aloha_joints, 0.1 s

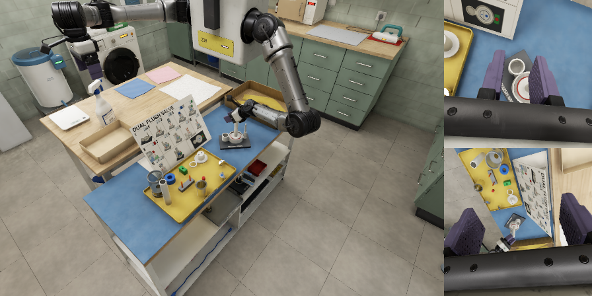R joints 92 28 -75 83 89 -102 -120, 596 -135 620, 4 3 -100, -8 -100 -4, 94. L joints 27 48 -121 128 -37 -34 -128, 67 70 215, 11 -77 -63, -99 -14 0, 32. Torso joints 611. Base. Camera 912 732 1012, -55 -46 -69, -64 77 0
[0.466, 0.830, -2.105, 2.231, -0.637, -0.591, -2.225, 0.34, 1.599, 0.485, -1.316, 1.452, 1.550, -1.789, -2.098, 1.00, 0.611, 0.000, 0.000, 0.000]

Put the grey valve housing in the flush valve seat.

[0.489, 0.822, -2.012, 2.202, -0.593, -0.607, -2.140, 0.34, 1.600, 0.485, -1.316, 1.451, 1.550, -1.789, -2.098, 1.00, 0.611, 0.000, 0.000, 0.000]
